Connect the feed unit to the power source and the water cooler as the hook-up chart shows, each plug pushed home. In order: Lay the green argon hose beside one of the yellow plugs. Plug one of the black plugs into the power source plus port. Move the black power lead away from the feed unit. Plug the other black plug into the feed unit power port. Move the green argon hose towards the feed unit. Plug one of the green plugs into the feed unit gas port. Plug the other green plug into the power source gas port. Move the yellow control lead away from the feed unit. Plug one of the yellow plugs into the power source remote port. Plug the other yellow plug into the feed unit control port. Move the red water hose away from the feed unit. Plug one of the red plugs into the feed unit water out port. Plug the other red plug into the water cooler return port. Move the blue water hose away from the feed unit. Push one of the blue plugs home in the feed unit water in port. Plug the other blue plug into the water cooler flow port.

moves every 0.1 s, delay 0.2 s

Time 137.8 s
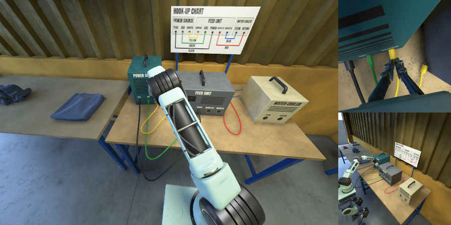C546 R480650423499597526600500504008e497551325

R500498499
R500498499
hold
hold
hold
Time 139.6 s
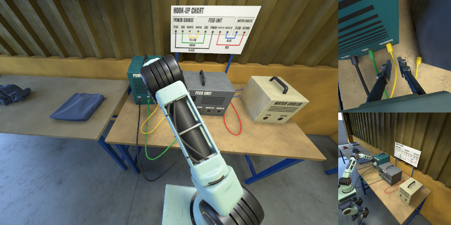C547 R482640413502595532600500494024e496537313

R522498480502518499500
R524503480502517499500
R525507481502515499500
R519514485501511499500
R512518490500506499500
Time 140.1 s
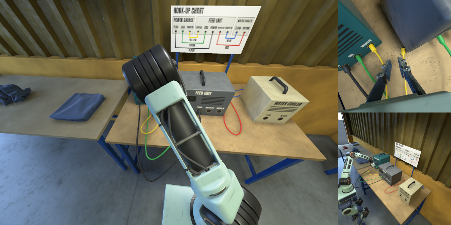C547 R493638402513593534593501462024e491530301

R506513496
hold
R500500500
hold
R500503501
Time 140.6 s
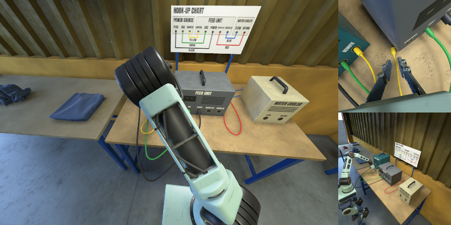C547 R499644397517593533588501453024e489530300

R500515503500497500500
R500527504500495500500
R500531503
R500528501500499500500
R499522499
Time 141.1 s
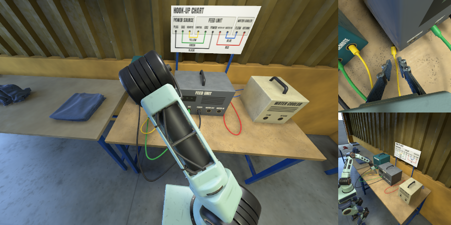C547 R499652398516593534590500456024e489533303

R500515500
R500507500
R500502500
R500502500500500500476
hold
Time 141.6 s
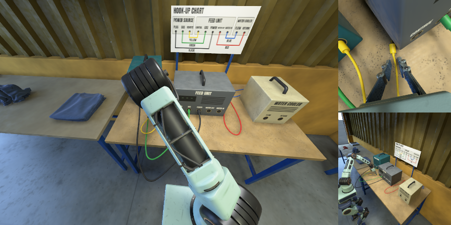C547 R499660398516593534590500457024e488538308

hold
hold
hold
hold
hold
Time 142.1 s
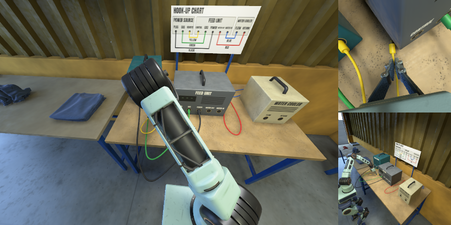C547 R499660398516593534590500457005e488538308

hold
R496499494500493500500
R491498487500486500500
R490497484500484500500
R489497485499484500500
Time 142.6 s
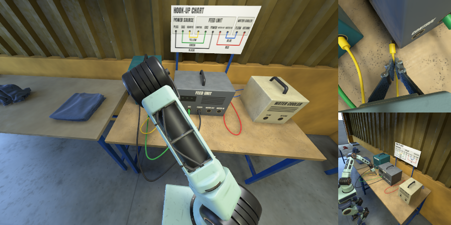C547 R498660396514593535593500463005e488537307

R489497485499483500500
R491497487500485501500
R494500491500491501500
R498504497499497500526
hold
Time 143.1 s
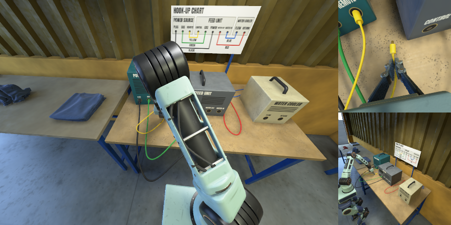C547 R492659389503592538600500492005e497528305

hold
hold
hold
hold
hold
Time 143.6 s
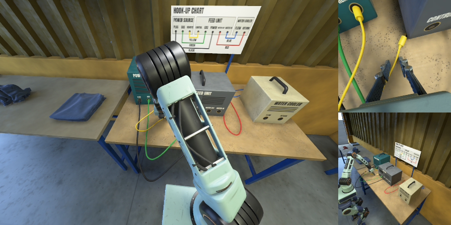C547 R492660388503593537600500492031e497529305

hold
R501500503501507500500
R502500505501515500500
R502501506501517499500
R503501506501518499500
R503501506501518499500
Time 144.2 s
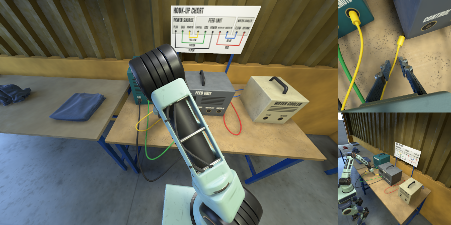C547 R492660390507593537598500481031e493531304

R503500507501518499500
R503500506501517499500
R502501506501517499500
R502500506501517499500
R502500506501516499500e483519498
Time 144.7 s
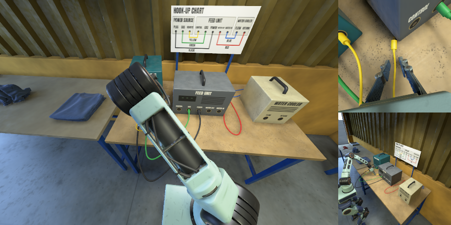C547 R494660393520592534587500450031e481539302

R502500503501510500500
hold
R501500500
hold
hold
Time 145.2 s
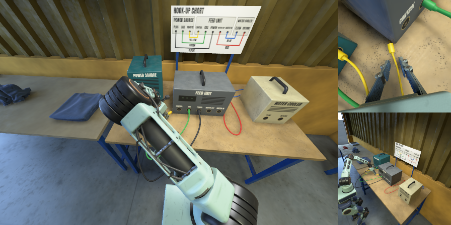C547 R495660395527592530574500433031e475546302

hold
R506500508
R513500516500501500500
R516501519
R514500517
R509500510
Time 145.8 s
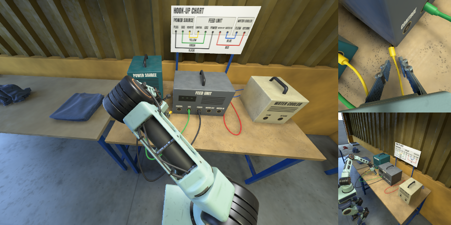C547 R498660398527591530574500432031e476547304

R504501504500500500469
hold
R500501500
hold
hold
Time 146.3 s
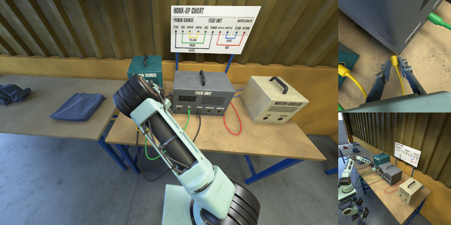C547 R502660403527592530573500432024e479548309

hold
hold
hold
R496495491
R492488482500499500500
R489479475501494499500
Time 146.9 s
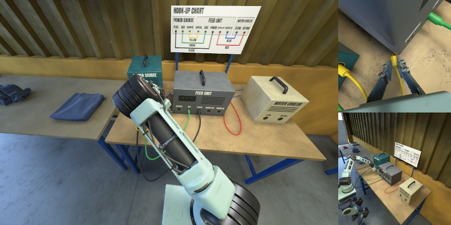C547 R502660402527592530573500432019e479548308

R488475473500489499500
R486470477499485500500
R489468484499483500500
R507478486500482500500
R526492485500482500500
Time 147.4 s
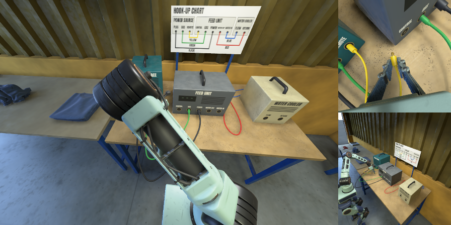C547 R495647390521591535585501447019e480534295

R538498485500482500500
R540499487499483500500
R538502493499485500500
R533506500499488500500
R523508509500491500500
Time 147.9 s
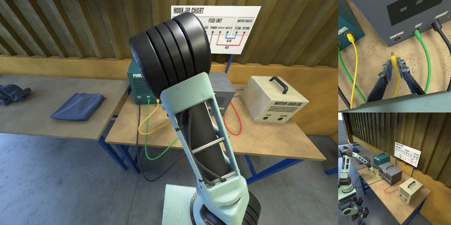C547 R511643383509591541597500477019e500518292

R513508515500494501500
R506509515499497500500
R502507513500499500500
R500504508
hold
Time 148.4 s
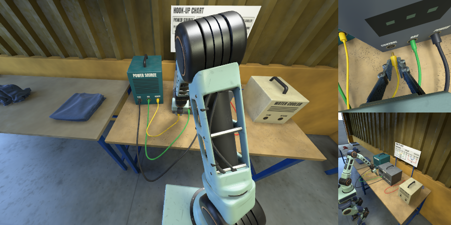C547 R520647388504591541599500490019e515518300

hold
hold
hold
R501500503500499500500
R501500506
R501501508
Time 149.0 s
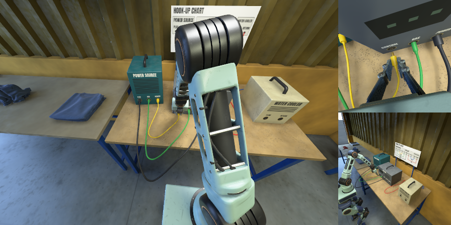C547 R520648389504591541599500490019e515519302

R500502507
R500503505
R500502504
R501501503
R501500503
